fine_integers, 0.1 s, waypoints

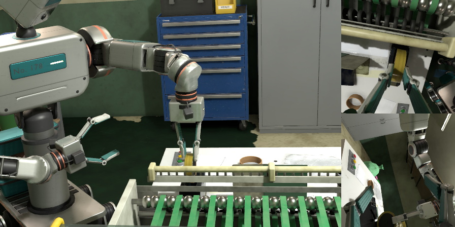R 491 71 225, 0 99 14, 0 -14 99, 122. L 725 208 185, 0 -1 -100, -74 -68 0, 23. Camera 1857 -650 837, -77 54 -34, 60 80 -7
49090,7104,22500,-59,-20592,-23718,12245,72521,20850,18475,28735,-12608,66,2284

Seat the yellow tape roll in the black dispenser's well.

49082,7111,22498,-77,-20588,-23723,12243,72432,20949,17476,28732,-12615,65,1526
